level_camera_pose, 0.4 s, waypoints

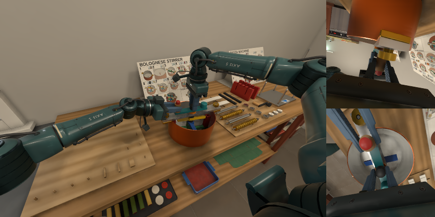R 135 324 465, 1 100 -1, -20 1 98, 26. L 59 314 442, 88 25 39, -41 -1 91, 24. Base. Head -24 36. Camera 478, 0 59 81, 100 0 0
R534581366501600499480501598026 L515579361588525539459499591024 B500500500 E500500

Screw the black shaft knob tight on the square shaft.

R534581366501600499481501598017 L515579360589525539460499592044 E499500
